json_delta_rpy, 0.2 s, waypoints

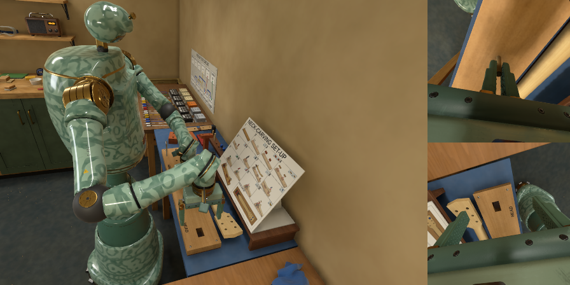R 378 -425 1059, 0 0 -100, -98 -18 0, 110. L 343 -132 938, 0 0 -100, 88 47 0, 9. Base. Camera 315 -943 1656, 13 85 -51, 99 -11 8

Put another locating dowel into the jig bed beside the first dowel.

{"right": {"position": {"x": 0.1, "y": 0.1, "z": 0.1}}, "left": {"position": {"x": -0.6, "y": 0.0, "z": -4.4}, "rotation": {"roll": 0.1, "pitch": 0.0, "yaw": 0.0}, "grip": 0.00}, "base": {"forward": 0.1, "left": -0.1, "turn_left": 0.0}}
